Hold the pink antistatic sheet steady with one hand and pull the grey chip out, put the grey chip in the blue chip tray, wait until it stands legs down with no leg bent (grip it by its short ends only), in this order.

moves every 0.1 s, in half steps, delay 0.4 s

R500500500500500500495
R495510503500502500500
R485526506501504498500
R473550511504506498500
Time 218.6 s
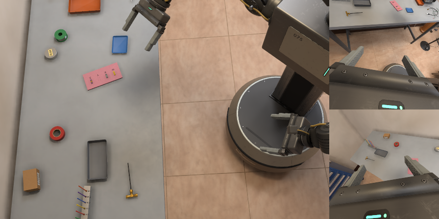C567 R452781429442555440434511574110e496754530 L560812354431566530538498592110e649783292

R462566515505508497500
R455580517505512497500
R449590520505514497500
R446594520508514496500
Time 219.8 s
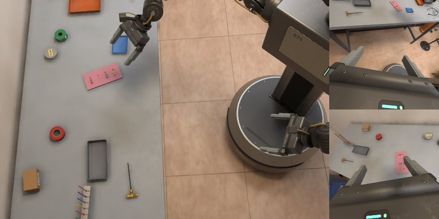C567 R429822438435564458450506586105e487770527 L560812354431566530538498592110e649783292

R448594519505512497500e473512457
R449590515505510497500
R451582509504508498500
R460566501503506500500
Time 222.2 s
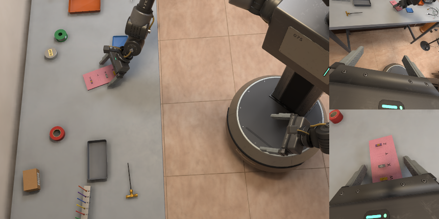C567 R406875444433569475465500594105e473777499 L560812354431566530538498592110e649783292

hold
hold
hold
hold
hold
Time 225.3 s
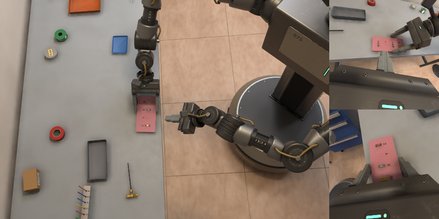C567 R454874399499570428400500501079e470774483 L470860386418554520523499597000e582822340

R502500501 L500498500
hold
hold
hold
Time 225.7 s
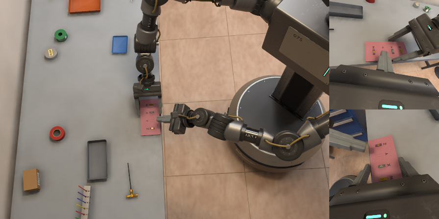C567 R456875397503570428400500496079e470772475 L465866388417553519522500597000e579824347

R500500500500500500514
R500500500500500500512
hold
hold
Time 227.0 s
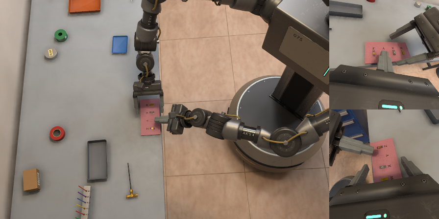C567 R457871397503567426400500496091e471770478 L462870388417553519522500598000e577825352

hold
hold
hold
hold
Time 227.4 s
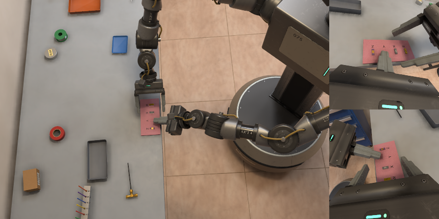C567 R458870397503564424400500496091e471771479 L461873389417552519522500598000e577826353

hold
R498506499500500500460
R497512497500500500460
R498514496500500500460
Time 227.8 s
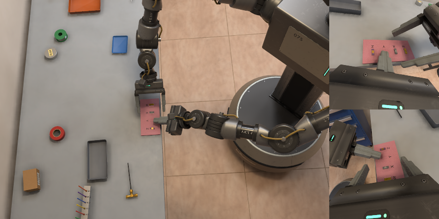C567 R458870397503564424400500496091e471771479 L461873389417552519522500598000e577827353

R500512497500500500460
R500506500500500500464e499502489
R500504500e500496482
Re501492480
R498502499
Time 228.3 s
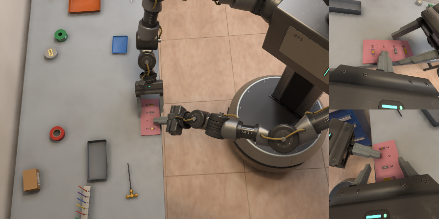C567 R458872397503564424400500496063e470773478 L461873389417552519522500598000e577827353

Re500498487
R497502500e500498484
Re500498487
hold
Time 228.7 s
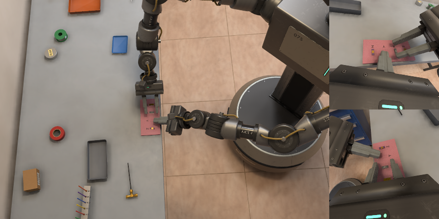C567 R458872397503565424400500496035e470772475 L461873389417552519522500598000e577827353

hold
hold
hold
R500500500500500500492
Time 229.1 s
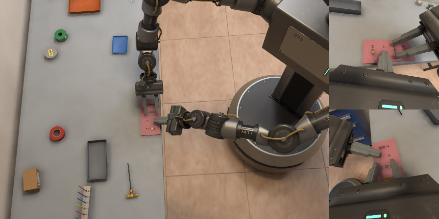C567 R458873397503564424400500496035e470771473 L461873389417552519522500598000e577827353

hold
hold
R497502500500500500492
hold
R498500499500500500492
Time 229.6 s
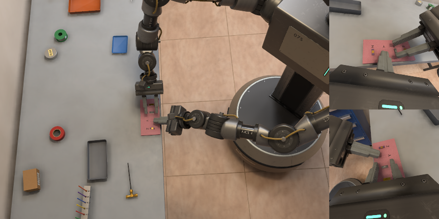C567 R458873397503564424400500496027e470771473 L461873389417552519522500598000e577826353

hold
R500500500500500500496
R500502500
R498502499500500500497
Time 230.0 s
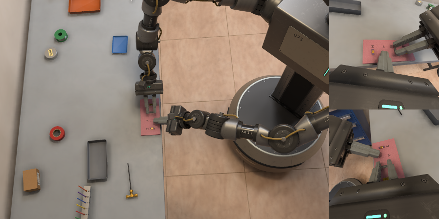C567 R458873397503564424400499496010e470771474 L461873389417552519522500598000e577826353

hold
hold
R500500500
hold
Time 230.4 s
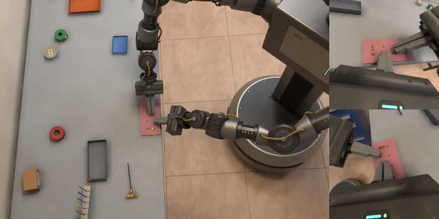C567 R458873397503564423400499496000e470771474 L461873389417552519522500598000e577826353

R500500500500500500534
R498498499
R498496499504500498500
R500498500511500499500e504482501
R500498500518498500500
R500500500520498501500e506474490
R500502500516500500500e505480494
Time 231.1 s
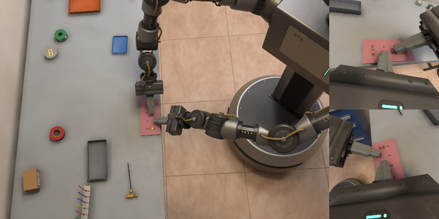C567 R458872397503564424400499496013e471771473 L461873389417552519522500598000e577826353

R500506500508500499500e501498506
R500508500
R499508502
R500506500
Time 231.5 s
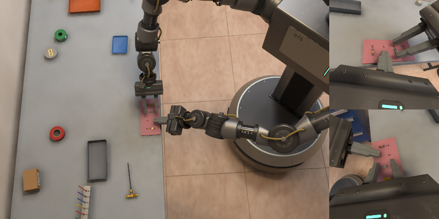C567 R458872397503573431400500495034e472766472 L461873389417552519522500598000e577826353

hold
R498504499
R498502499
hold
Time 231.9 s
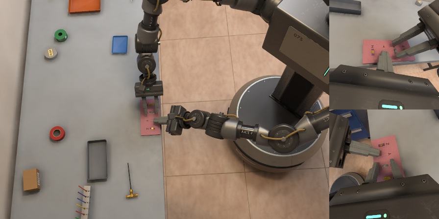C567 R458873397504574433400500495034e471767472 L461873389417552519522500598000e577827353

hold
hold
R500502497500500500492
R500504497
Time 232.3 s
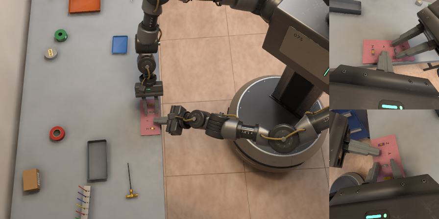C567 R458873397504574433400500495034e471768472 L461873389417552519522500598000e577827353

hold
R498502499500500500492
hold
R500500500500500500492
hold
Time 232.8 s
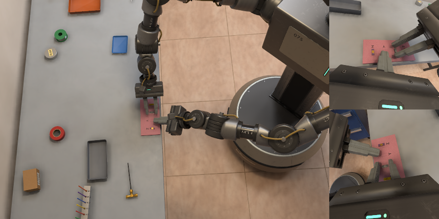C567 R458874397503574433400500495026e471768472 L461873389417552519522500598000e577827353

hold
R500498500
R500494500
R500490500
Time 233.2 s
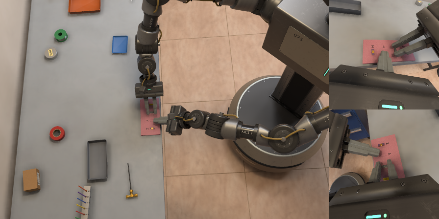C567 R458874397503574433400500495019e471768472 L461873389417552519522500598000e577827353

R500488500
R500486500
R498486499
R497484500
R497484500
R500490500
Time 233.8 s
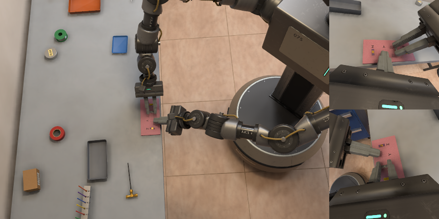C567 R458872397503574433400500495019e472766473 L461873389417552519522500598000e577827353

R500496500
hold
hold
hold
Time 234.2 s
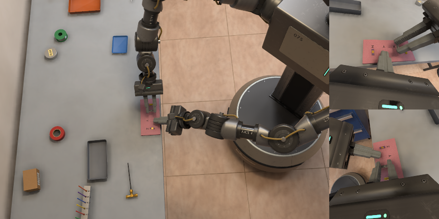C567 R458869397503574433400500495019e472764474 L461873389417552519522500598000e577827353

hold
R498502499
hold
hold
R498500499
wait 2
R491490514
R484478531501502498500
R475472555501506498500
R467474571500512500500
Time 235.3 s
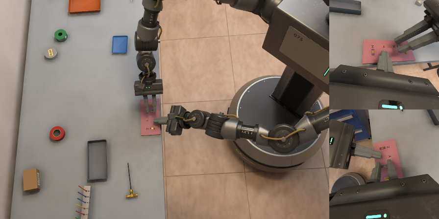C567 R458868397503574433400500495019e472764474 L461873389417552519522500598000e577827353

R458486588500520500500
R455496595500526500500
R452502601500530500500
R452502601500532500500 L501508498
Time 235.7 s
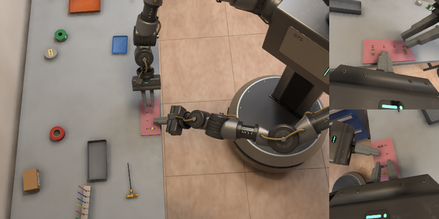C567 R455864404502574433400501498019e474760483 L461873389417552519522500598000e577827353

R452502601500532500500 L501496498
R451502600501530498500e525500567 L504482498
R452502601503530500500e524498556 L518462494
R454500602502530501500e525496552 L536448491
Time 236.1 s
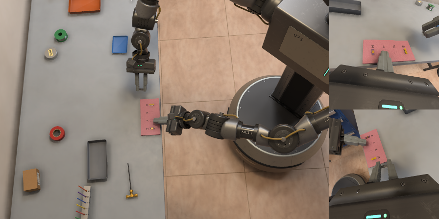C567 R446863424490574434401500516019e478760501 L461873389417552519522500598000e577827353

R457498602502532501500e523498545 L560444485
R455498601500532500500e522498539 L574446483
R453500604500532500500e520498535 L575452482
R455502601500530500500 L565460484
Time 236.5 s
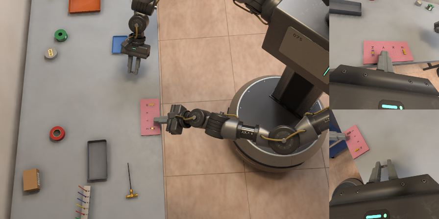C567 R436863444477575438407501536019e482760513 L463869388417553518522500598000e579824347

R458504598502528501500 L551468488
R462508583502524501500 L538478492
R474518559502518501500 L519488495
R486528533500510500500
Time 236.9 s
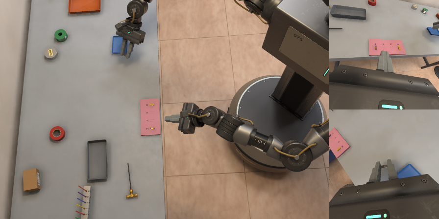C567 R427863464464574444417501555019e487760521 L477859385417553518522501598000e587823333

R494522513 L500500500
R497510503500502500500
hold
hold
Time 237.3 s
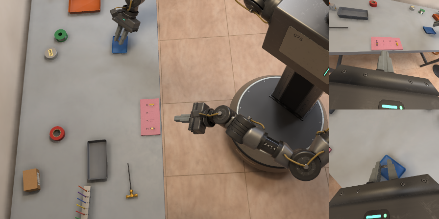C567 R421865479456575450425500567019e488763524 L483854384417553518522500598000e590822329

hold
hold
R499512502 L500500500500500500540
R497522500 L500500500500500500540
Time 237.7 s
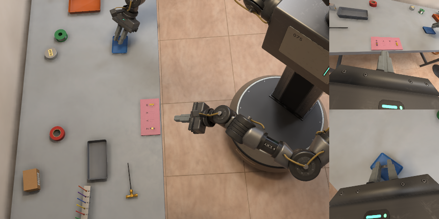C567 R420867480455574451426500568019e488764525 L483855384417553518522500598000e590822329

R500526500 L501500498500500500540
R498522499 L500500500500500500540
R501516498 L500500500500500500540
R500510500 L500500500500500500540
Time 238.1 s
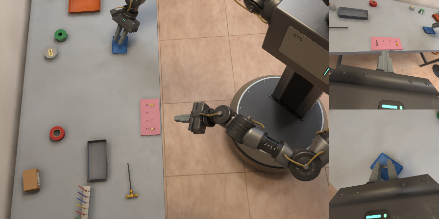C567 R420869480455575451426501568019e487766525 L483855384417553518522500598009e590822329

R500504500 L501500498500500500540
R500502500 L501500498500500500536
hold
L500500500
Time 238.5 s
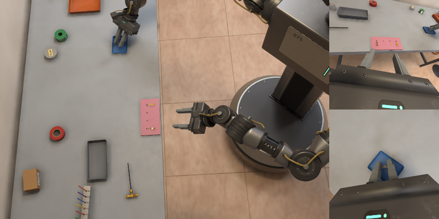C567 R420873480455575451426500568019e487770526 L483855384417553518522500598066e590822329

hold
hold
R500504500500500500515
R500504500500500500514
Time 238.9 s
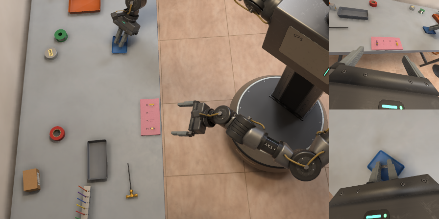C567 R420873480455574451426500568019e487770526 L483855383417553518522500598109e590822329

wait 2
R501490498
R501476498
R501464498
R502462501
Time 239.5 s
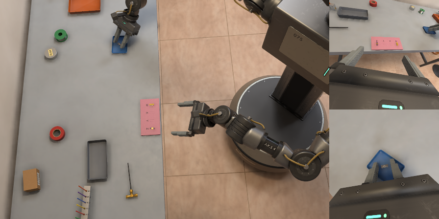C567 R420874480455574451426501568033e487771527 L483855384417553518522500598109e590822329

R500468500
hold
hold
hold
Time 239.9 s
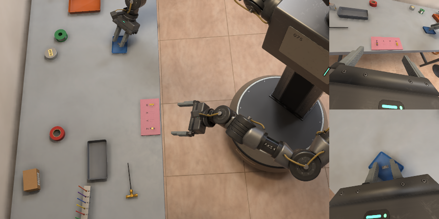C567 R420869480455574451426500568033e487765525 L483855384417553518522500598109e590822329

hold
hold
hold
R503498500
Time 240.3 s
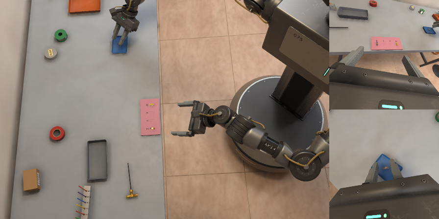C567 R420866480455574451426500568033e488764525 L483855384417553518522500598109e590822329

hold
hold
R501498498
hold
R500498500
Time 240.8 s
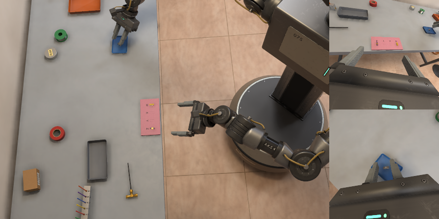C567 R420866480455574451426500568033e488763525 L483855384417553518522500598109e590822329

R501498498500500500540
R507490485500500500540
R513482466500500500540e497478482
R520476444500496500540
R527476427500490500540
R536482413500482500540
R542490402500476500530
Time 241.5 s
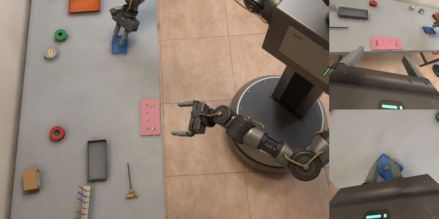C567 R421865478455574450426501568039e488761524 L483855384417553518522500598109e590822329

R546498395500470500500
R546500392500468500500e476502460
R546500395500468500500e474500450
R547500396500468500500
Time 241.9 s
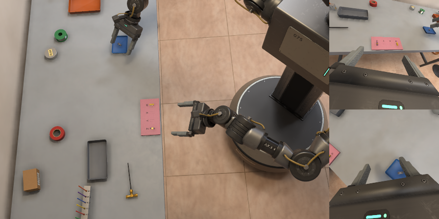C567 R427861463459574447421500562097e486758519 L483855383417553518522500598109e590822329

R548500399501468498500
R546498398500468500500
R545498397500468500500
R546500398498468499500
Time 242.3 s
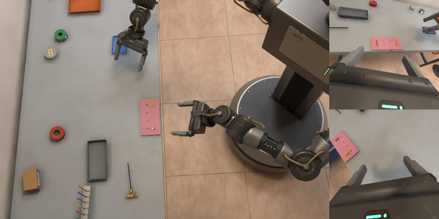C567 R436861442471574440410500543105e481759510 L483855384417553518522500598109e590822329

R546498398498468499500e481498414
R546500401500468500500
R544502407500470500500
R538508417500474500500
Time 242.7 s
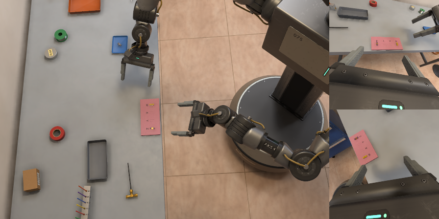C567 R445861422485575435403500523105e477759496 L483855384417553518522500598109e590822329

R525520445498482499500
R513530472
R505524494500496500500
hold
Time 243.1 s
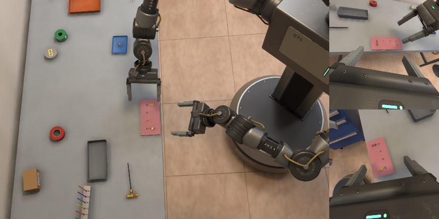C567 R454862402499575434400500502105e474759479 L483855383417553518522500598109e590822329

R500498500
hold
hold
R500516500
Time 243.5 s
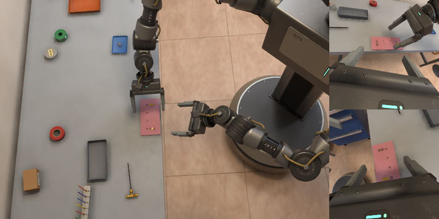C567 R456866397504575434400501495105e473762475 L483855384417553518522500598109e590822329

R502530501500502500500
R502538501
R502534501
R502526501
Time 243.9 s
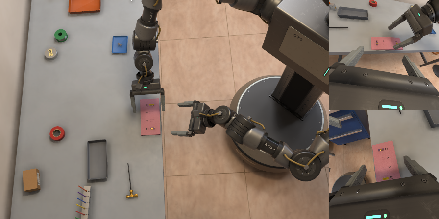C567 R456866397504575434400501495105e473763474 L483855383417553518522500598109e590822329

R502518501
hold
hold
hold
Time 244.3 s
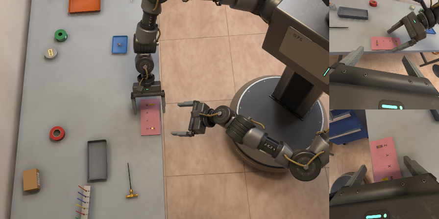C567 R456873397503575434400501496105e471768473 L483855383417553518522500598109e590823329

R501500498500500500471
hold
hold
hold
hold
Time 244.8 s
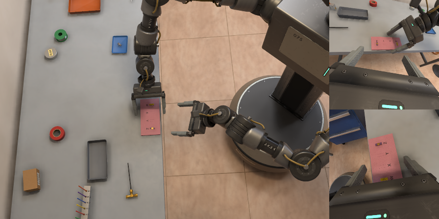C567 R456875397503575434400501496105e471769473 L483855384417553518522500598109e590822329

hold
hold
hold
R493496505500504500500
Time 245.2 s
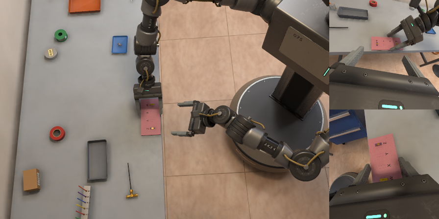C567 R457875397503575434400501496079e471769472 L483855384417553518522500598109e590823329

R488494511500508500500
R479494519500514500500
R472498524500520500500
R460500532500526500500
R454500540500532500500
R449500546500536500500
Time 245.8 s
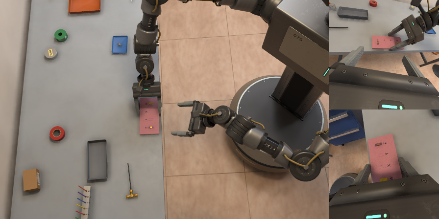C567 R454874399500575434400501501079e471769474 L483855383417553518522500598109e590823329

R448500547500538500500
R445500548502538501500
R445498548502540501500
R446500549500540500500
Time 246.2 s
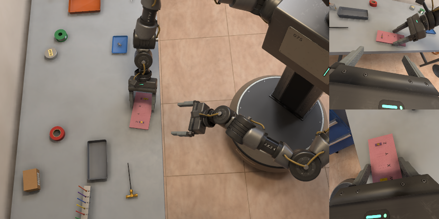C567 R446874406487575435402501521079e471769481 L483855383417553518522500598109e590823329

R446500549499540502500
R445500550499538502500
R445500550502538501500
R445500550503538500500e502494501
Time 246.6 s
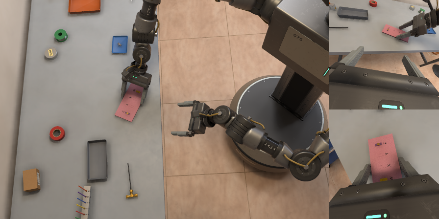C567 R435874416470575441411501546079e472769487 L483855383417553518522500598109e590823329

R448500550500540500500
R446500552500540500500
R448500553502540501500
R451500550502536501500
